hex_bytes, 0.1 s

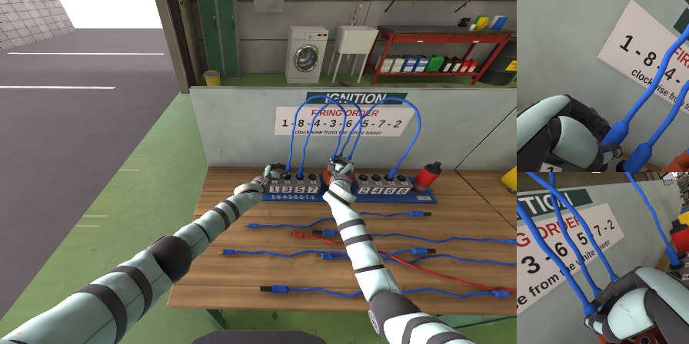R 286 469 545, -25 22 94, 96 -6 27, 7, tips 16 30 104, 19 50 106, 4 49 105. L 109 507 523, 95 20 25, 25 2 -97, 11, tips 15 -28 104, 18 -52 106, 5 -52 105. Base. Head 0 38. Camera 612, 0 70 71, 100 0 0

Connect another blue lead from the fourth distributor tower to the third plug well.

8328037F5800800800FFF8008008008008008008008008007C980480A800800800FF58137FA7F1800800800800800800800800800800800
